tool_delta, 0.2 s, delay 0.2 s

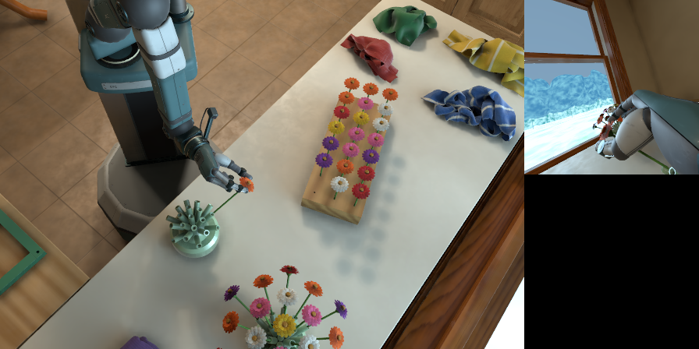R -15 975 538, 89 31 -34, -17 -45 -87, 24, tips 15 19 124, 16 71 126, 7 44 67. Base. Camera 1177, 2 87 50, 100 -3 0

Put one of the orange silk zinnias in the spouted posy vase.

R470501494497498503485t500505499i500497499m500500500 B500500500
